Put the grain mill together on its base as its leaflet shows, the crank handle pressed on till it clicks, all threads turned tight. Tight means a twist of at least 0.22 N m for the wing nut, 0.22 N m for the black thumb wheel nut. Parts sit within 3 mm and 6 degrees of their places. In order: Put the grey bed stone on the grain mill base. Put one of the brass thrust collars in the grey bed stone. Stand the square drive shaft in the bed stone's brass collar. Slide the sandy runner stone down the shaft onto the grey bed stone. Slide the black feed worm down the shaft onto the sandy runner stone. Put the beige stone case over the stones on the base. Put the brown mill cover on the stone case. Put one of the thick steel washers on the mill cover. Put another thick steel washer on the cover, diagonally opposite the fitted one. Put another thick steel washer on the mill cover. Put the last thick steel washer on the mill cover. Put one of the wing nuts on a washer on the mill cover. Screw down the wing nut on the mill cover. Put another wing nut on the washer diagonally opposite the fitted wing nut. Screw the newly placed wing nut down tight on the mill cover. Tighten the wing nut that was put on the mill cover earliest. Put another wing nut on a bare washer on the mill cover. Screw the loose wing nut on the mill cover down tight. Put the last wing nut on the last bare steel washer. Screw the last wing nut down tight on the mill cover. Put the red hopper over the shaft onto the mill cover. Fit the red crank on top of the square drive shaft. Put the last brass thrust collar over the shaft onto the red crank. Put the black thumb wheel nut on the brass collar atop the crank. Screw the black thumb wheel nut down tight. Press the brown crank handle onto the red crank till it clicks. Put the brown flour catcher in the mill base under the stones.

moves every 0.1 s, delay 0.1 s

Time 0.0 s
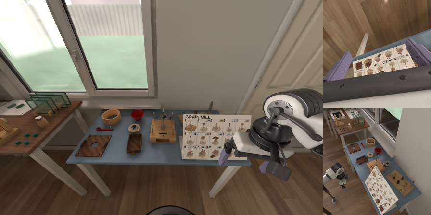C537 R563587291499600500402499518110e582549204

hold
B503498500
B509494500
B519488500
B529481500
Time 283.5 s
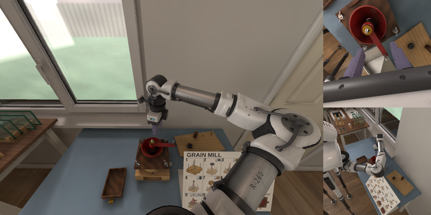C537 R500601342499600500525500597052e576551291

R539521519500481499500
R539522519500481499500
R539522519500481500500
R539522519500481500500
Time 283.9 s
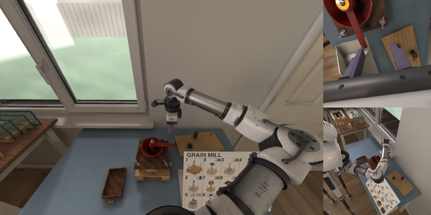C537 R516610350499600500497500600052e581560287

R539522519501481499500
R539522519501481499500
R539522519500481500500
R539526518500481500500
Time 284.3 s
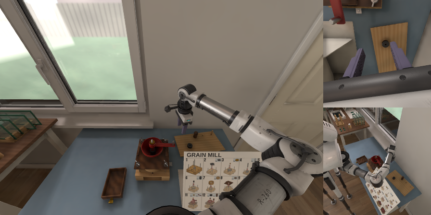C537 R532619359499600500469500595052e584568284

R537531517501482499500
R532538515501484499500
R526544513500487500500
R518550509500491500500
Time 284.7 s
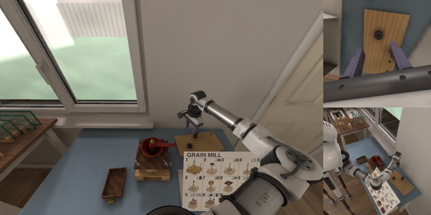C537 R547633366500600500447500585052e585576283

R510552506501495499500
R504552503
R501549501e497529500
R500539500500500500500e497523500
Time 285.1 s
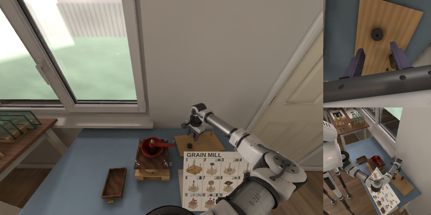C537 R551654368500600500441500581052e584587284

R499526500
R500512500
hold
hold
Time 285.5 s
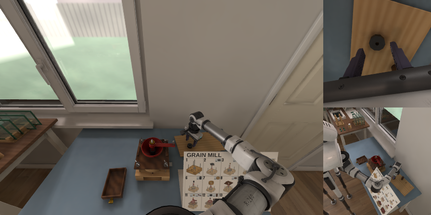C537 R551664368500600500441500581052e583591284

hold
R500500500
hold
R500500499
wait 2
